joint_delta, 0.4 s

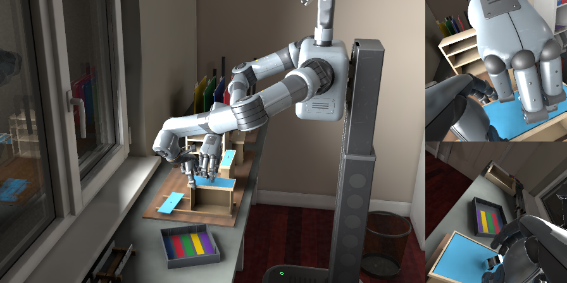R joints 67 15 -86 97 50 -45 26, 407 237 163, 1 1 -100, 20 98 1, 39, tips 17 19 123, 26 75 125, 6 75 124, -13 40 66. L joints 53 67 -71 89 126 -69 -67, 469 238 130, -34 0 -94, 0 100 0, 71, tips 17 -3 124, 28 -90 125, 6 -90 125, -14 -43 57. Torso joints 719. Base. Camera 99 1905 967, 17 -91 -37, -98 -18 1

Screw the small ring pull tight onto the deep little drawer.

R570480514418854526047494t500502500i500497500m500498500r500500501 L499500500500500501500485t504460494i499522499m499520498r500500500 B500500500
